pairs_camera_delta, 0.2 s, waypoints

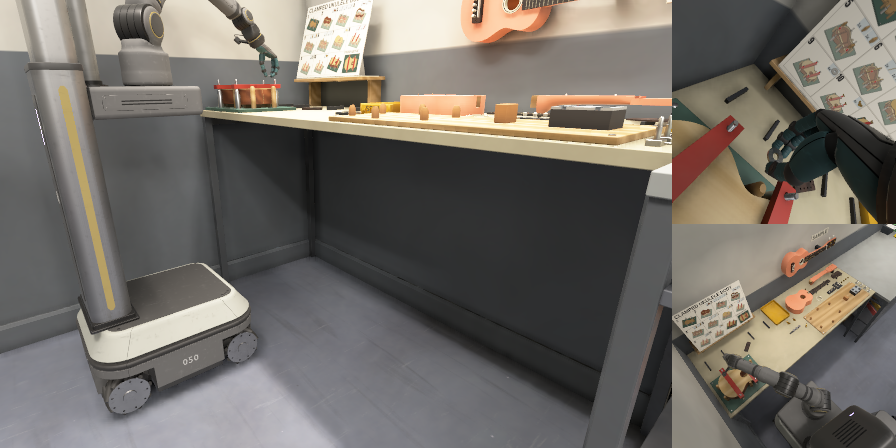R -268 -603 1585, 1 94 33, 78 -21 59, 15, tips 13 24 104, 20 52 106, 5 51 105. Base. Camera 877, -1 -95 -32

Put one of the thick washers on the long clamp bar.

position x=-29 y=-9 z=+45 rotation rx=+0.4 ry=-0.2 rz=-0.2 grip=-15 thumb thumb_x=+1 thumb_y=+10 thumb_z=-2 index index_x=-1 index_y=-6 index_z=-2 middle middle_x=+0 middle_y=-3 middle_z=-1 | base forward=+0 left=+0 turn_left=+0.0
